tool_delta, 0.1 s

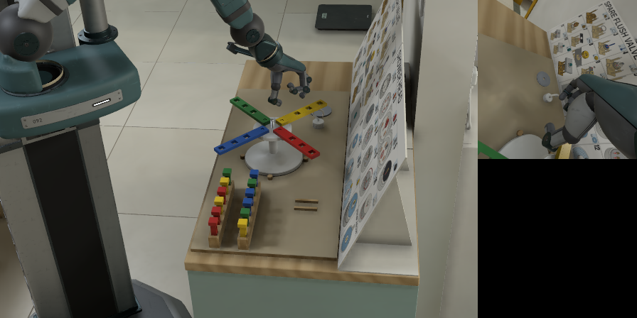R 64 955 1537, 3 98 -18, 83 8 55, 35, tips 15 12 111, 15 82 112, 7 44 75. Base. Camera 1061, -4 59 81, 100 6 0

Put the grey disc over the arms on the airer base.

R521559511496502500500t501499500i500500500m500500500 B500500500
